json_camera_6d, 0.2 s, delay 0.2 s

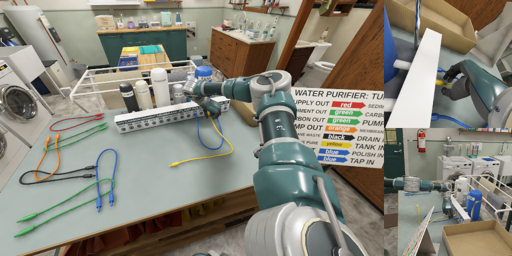R 102 -65 777, 0 61 79, 100 -1 1, 20, tips 14 29 125, 24 64 126, 6 64 126, -10 41 63, -21 39 57. Base. Head -36 43. Camera 1380, 0 -73 -68
{"arm": {"position": [0.102, -0.065, 0.777], "rotation": [-0.012, -0.790, 0.613, 1.000, -0.007, 0.010], "gripper": 0.020, "thumb": [0.014, 0.029, 0.125], "index": [0.024, 0.064, 0.126], "middle": [0.006, 0.064, 0.126], "ring": [-0.010, 0.041, 0.063], "little": [-0.021, 0.039, 0.057]}, "base": [0.000, 0.000, 0.000], "head": [-0.627, 0.749]}

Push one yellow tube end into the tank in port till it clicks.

{"arm": {"position": [0.102, -0.066, 0.777], "rotation": [-0.013, -0.790, 0.614, 1.000, -0.008, 0.011], "gripper": 0.000, "thumb": [0.015, 0.039, 0.125], "index": [0.024, 0.056, 0.125], "middle": [0.006, 0.054, 0.126], "ring": [-0.010, 0.041, 0.066], "little": [-0.021, 0.039, 0.060]}, "base": [0.000, 0.000, 0.001], "head": [-0.626, 0.749]}
